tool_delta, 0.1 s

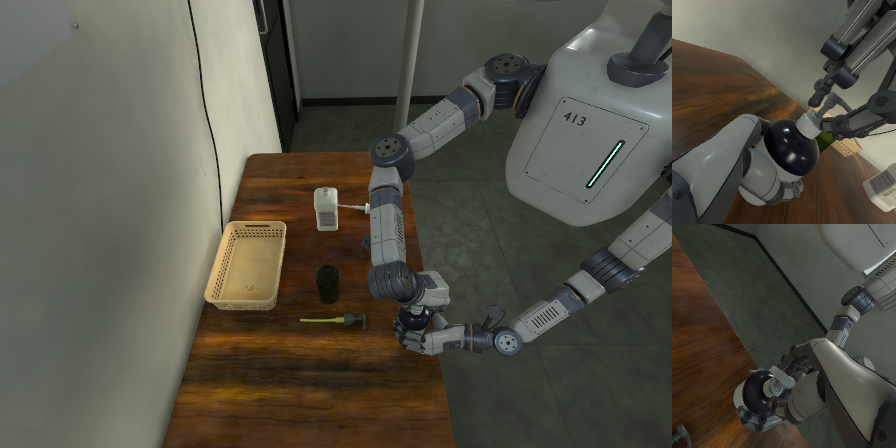R 160 686 346, -1 100 1, 90 0 43, 39, tips 15 21 124, 24 74 125, 6 75 125, -10 40 66, -21 39 59. L 148 784 358, -63 27 73, 76 5 64, 54, tips 16 -10 124, 21 -79 125, 4 -79 125, -12 -81 121, -27 -82 109. Camera 1592, -3 76 64, 100 3 0

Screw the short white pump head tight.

R500500500500500499505t500497500i500502501m501502500r500500500l500500500 L499501500500500499485t499472496i499513499m500507499r500506499l500502500
